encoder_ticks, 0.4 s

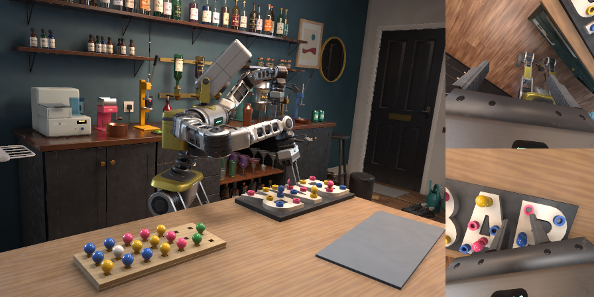R joints 86 49 -78 110 -106 91 66, 483 -202 109, 32 -3 -95, -12 -99 -1, 37. L joints -16 126 48 115 -47 97 -132, 314 254 284, 0 0 -100, 0 -100 0, 110. Torso joints 375. Base. Camera 619 -1512 473, -30 93 -20, 95 31 6
3030,2606,1161,3295,844,3088,2795,37,1870,3477,2595,3357,1515,3154,546,110,375,0,0,2048

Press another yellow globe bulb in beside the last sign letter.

3011,2805,1192,3416,888,3120,2858,37,1870,3478,2595,3358,1515,3154,547,110,375,0,0,2048
